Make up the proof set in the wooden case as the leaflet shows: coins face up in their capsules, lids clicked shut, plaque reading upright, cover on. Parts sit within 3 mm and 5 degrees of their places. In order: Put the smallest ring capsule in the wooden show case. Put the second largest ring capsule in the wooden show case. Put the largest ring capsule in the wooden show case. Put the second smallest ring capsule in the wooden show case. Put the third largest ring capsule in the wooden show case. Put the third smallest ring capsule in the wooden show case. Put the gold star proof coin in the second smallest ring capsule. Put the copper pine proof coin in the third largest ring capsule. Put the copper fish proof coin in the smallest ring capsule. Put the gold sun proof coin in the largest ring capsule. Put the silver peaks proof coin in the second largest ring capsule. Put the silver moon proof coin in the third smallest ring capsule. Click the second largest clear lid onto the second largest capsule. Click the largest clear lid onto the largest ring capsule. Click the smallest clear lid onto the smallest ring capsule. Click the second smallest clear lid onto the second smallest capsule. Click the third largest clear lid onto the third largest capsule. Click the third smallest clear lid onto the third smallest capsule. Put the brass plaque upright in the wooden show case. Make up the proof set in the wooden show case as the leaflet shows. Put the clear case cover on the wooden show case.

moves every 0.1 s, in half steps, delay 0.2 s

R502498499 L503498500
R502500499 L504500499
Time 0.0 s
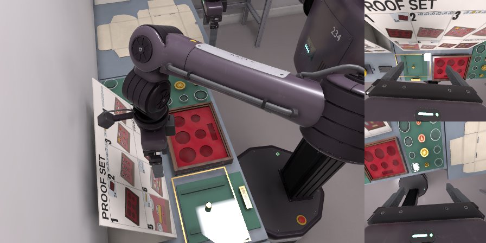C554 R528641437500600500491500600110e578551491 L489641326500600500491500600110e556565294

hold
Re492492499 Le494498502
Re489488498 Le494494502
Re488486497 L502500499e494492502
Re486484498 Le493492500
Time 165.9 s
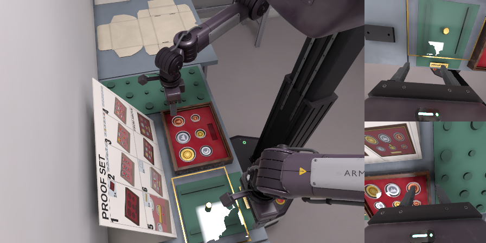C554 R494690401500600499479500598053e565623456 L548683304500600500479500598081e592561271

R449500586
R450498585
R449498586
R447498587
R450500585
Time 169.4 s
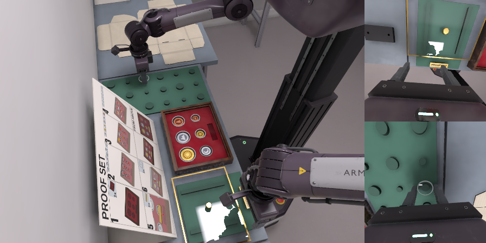C554 R466700446500600500479500598042e552623456 L548683304500600500479500598081e592561271

hold
R501500502500500500490
hold
R501498502
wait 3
R501482502
R503464500
R510460490
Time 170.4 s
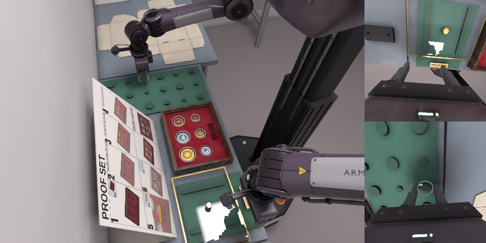C554 R466699446500600500479500598041e552623456 L548683304500600500479500598081e592561271

R520466476
R531474458
R540482442
R551492427
R558498419
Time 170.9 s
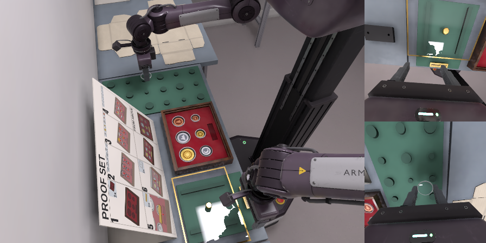C554 R471690439500600500479500598041e558624453 L548683304500600500479500598081e592561271

R560500415
R560500415
R560500415
R560500415499500498500
R557498415
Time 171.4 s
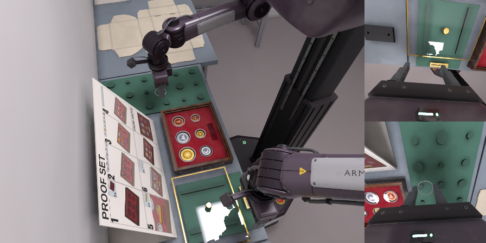C554 R485690418499600500479500598041e566623455 L549683304500600500479500598081e592561271

R558498416
R560500415
R560500415
R560498415
R560498415
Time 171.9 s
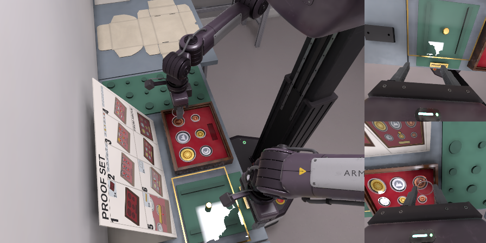C554 R503690391500600500479500598041e565623457 L548683304500600500479500598081e592561271

R560498415
R556500418
R551502427
R544506438
R531512458
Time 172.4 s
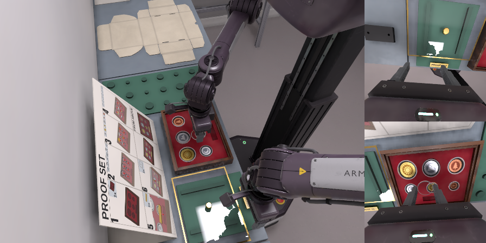C554 R519690368500600500479500598041e558624450 L548683304500600500479500598081e592561271

R518518477
R510518490
R504514499
hold
hold
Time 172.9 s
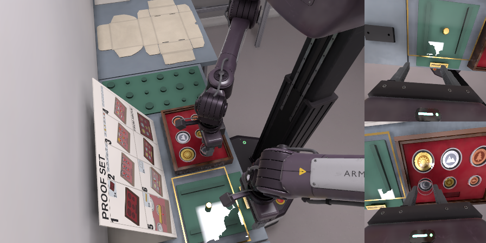C554 R525694359500600500479500598041e556623443 L548683304500600500479500598081e592561271

R501500502
hold
hold
R500504503
R498512504
R500512503
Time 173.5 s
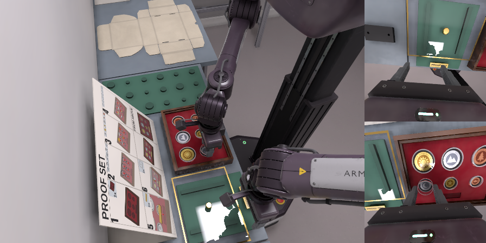C554 R525695359500600500479500598041e556623443 L548683304500600500479500598081e592561271

R501508502
R501506502
R502508503
R501512504
R501516504
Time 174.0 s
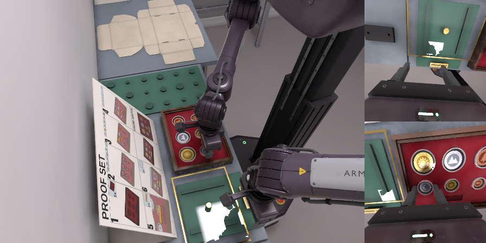C554 R524698359500600500479500598041e556623442 L548683304500600500479500598081e592561271

hold
hold
R501506504
R501500504
R501498504
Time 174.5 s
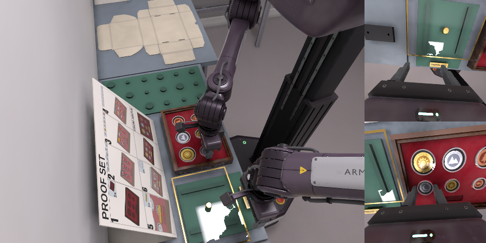C554 R524698359500600500479500598041e555623442 L549683304500600500479500598081e592561271

R502494503
hold
hold
hold
hold
